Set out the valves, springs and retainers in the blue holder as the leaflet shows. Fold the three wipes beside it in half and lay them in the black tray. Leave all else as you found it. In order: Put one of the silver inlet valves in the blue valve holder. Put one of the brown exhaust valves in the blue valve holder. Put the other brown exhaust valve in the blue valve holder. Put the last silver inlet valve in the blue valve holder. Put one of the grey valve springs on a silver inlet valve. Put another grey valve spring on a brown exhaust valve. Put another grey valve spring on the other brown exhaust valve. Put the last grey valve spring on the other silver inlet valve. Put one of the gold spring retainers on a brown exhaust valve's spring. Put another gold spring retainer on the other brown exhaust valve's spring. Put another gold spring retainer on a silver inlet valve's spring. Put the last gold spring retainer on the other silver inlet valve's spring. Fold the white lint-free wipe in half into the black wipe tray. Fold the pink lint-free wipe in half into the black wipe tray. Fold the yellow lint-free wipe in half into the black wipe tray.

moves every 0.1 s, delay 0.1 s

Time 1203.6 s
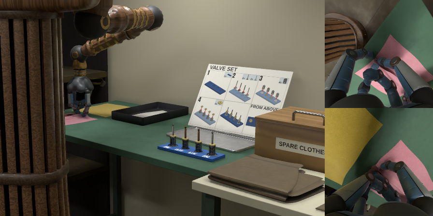C512 R398634865500600501427500432000t500535615i520500679m500493639r480500679e482520820 L360634831500600500432500573000t500509678i537500679m500489678r526500614e256552827

hold
Rt500499505
Rt500499504
hold
Rt500499505
Rt500499506 L501499499
Rt500499507 L501496499
L501493499
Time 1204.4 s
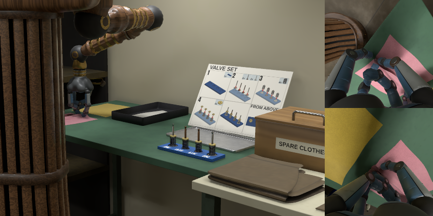C512 R398634865500600501427500432000t500535615i520500679m500493639r480500679e482520820 L360633831500600500432500573000t500509678i537500679m500489678r526500614e256552827

L500492499
L500492499
Rt500499505 L501492499
Rt500499504 L501492499
L501492500
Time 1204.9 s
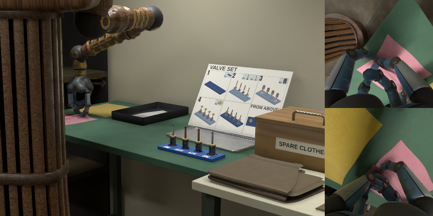C512 R398634865500600501427500432000t500535615i520500679m500493640r480500679e482520820 L360629831501600500432500573000t500509678i537500679m500489678r526500614e256550828

Rt500499505 L501492500
Rt500499506 L501492500
Rt500500507 L501491499
L501491499e502492503
L501492500
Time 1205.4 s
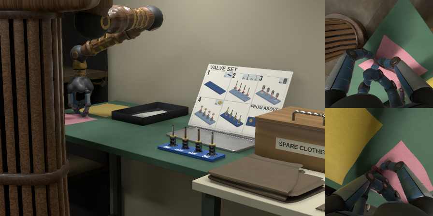C512 R398634865500600501427500432000t500535615i520500679m500493639r480500679e482520820 L361624831500600500432500573000t500509678i537500679m500489678r526500614e257547829

L501493500t500497498
Rt500499505 L500495499
Rt500498504
hold
Rt500499505
Rt500500506
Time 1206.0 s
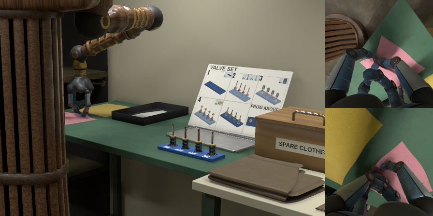C512 R398634865500600501427500432000t500535615i520500679m500493639r480500679e482520820 L361622831500600500432500573000t500509678i537500679m500489678r526500614e257546829

Rt500500507
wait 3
Rt500499505
Rt500499504
hold
Rt500499505
Rt500499506
Rt500499507
hold
L501498499
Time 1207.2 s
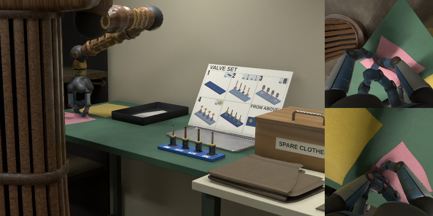C512 R398634865500600501427500432000t500535615i520500679m500493639r480500679e482520820 L361622831500600500432500573000t500509678i537500679m500489678r526500614e257546829

R500498499 L501497499
R500497498t500499505 L501495499
R500496497t500499504 L500494500
R499497497 L500493500
R498498497t500499505 L501493499
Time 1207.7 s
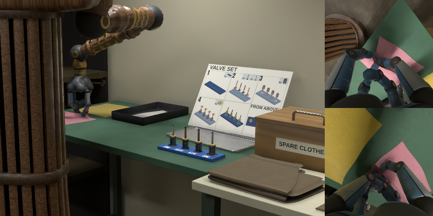C512 R398633864500600501427500432000t500535615i520500679m500493640r480500679e482519820 L361620831501600500432500573000t500509678i537500679m500489678r526500614e257544830

R497499497t500499506 L501494499
R497500497t500500507 L501494500
R497500496 L501493500
R498500497 L501493499
R499501498 L501494499
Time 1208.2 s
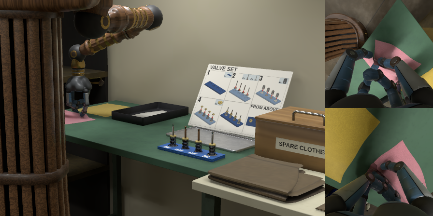C512 R396633863500600501427500432000t500535615i520500679m500493639r480500679e481519821 L361617832500600500432500573000t500509678i537500679m500489678r526500614e257543830

R500502498t500499505 L501494500
Rt500498504 L501495499
R500500499
Rt500499505 L500499499
Rt500500506
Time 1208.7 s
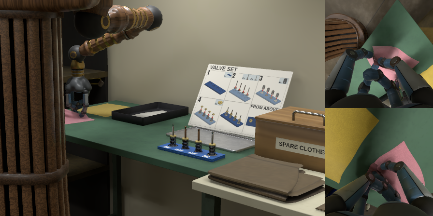C512 R396634863500600501427500432000t500534614i520500679m500493639r480500679e481520821 L361615832500600500432500573000t500509678i537500679m500489678r526500614e257542831

Rt500500507
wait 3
Rt500499505
Rt500499504
Ri494500500r506500500
Rt500499505
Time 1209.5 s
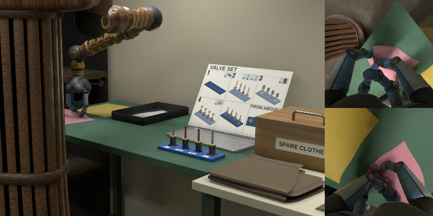C512 R396634863500600501427500432000t500535615i520500679m500493640r480500679e481520821 L361615832500600500432500573000t500509678i537500679m500489678r526500614e257542831

Rt500499506r504500500
Rt500499507
hold
hold
hold
